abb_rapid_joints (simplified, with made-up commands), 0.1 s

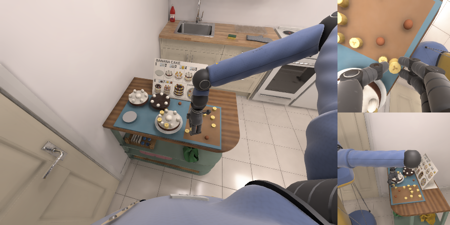R joints 99 43 -123 129 -65 -12 -11, 546 -222 928, 0 -1 -100, -100 -4 0, 19, tips 0 -21 176, 15 19 178, -15 21 178. Torso joints 826. Base. Head -8 51. Camera 132 -17 1635, 62 -8 -78, -14 -99 0
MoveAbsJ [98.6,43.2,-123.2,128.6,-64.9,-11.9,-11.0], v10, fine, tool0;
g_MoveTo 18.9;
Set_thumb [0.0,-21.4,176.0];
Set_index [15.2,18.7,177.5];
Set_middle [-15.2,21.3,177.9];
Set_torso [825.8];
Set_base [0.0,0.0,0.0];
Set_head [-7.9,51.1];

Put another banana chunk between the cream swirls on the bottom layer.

MoveAbsJ [100.1,39.4,-121.6,127.0,-65.4,-8.9,-22.0], v300, fine, tool0;
g_MoveTo 3.6;
Set_thumb [0.0,-14.2,174.0];
Set_index [15.2,14.4,176.5];
Set_middle [-15.2,13.8,175.9];
Set_base [-0.1,0.1,0.0];
